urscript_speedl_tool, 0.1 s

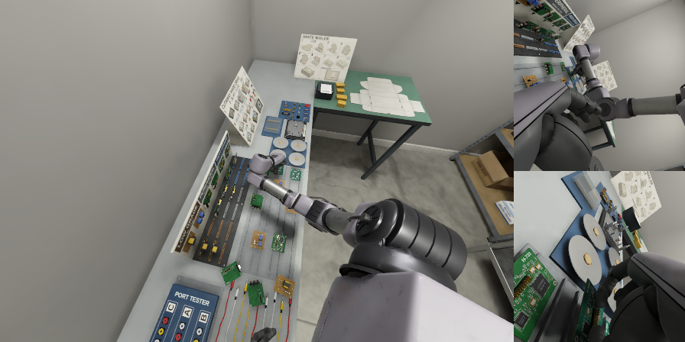R 117 767 513, 41 91 -6, 37 -10 92, 10, tips 15 27 108, 22 62 109, 5 44 64, -12 41 56, -27 39 52. L 51 570 -166, 92 -22 32, 28 -19 -94, 96, tips 15 12 123, 26 -105 124, 5 -106 125, -16 -106 122, -40 -102 103. Base. Head -57 57. Camera 805, 0 84 54, 100 0 0

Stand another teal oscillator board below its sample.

speedl(in_tool([0.186, -0.029, -0.115, 0.21, 1.43, 0.03]), a=5) # right
rq_move(255) # right
set_thumb([0.000, 0.000, 0.000]) # right
set_index([0.000, 0.000, 0.000]) # right
set_middle([0.000, 0.000, 0.000]) # right
set_ring([0.000, 0.000, 0.000]) # right
set_little([0.000, 0.000, 0.000]) # right
speedl(in_tool([0.000, 0.000, 0.000, 0.00, 0.00, 0.00]), a=5) # left
rq_move(0) # left
set_thumb([0.000, 0.000, 0.000]) # left
set_index([0.000, 0.000, 0.000]) # left
set_middle([0.000, 0.000, 0.000]) # left
set_ring([0.000, 0.000, 0.000]) # left
set_little([0.000, 0.000, 0.000]) # left
set_base([0.000, 0.000, 0.00])
set_head([0.00, 0.00])
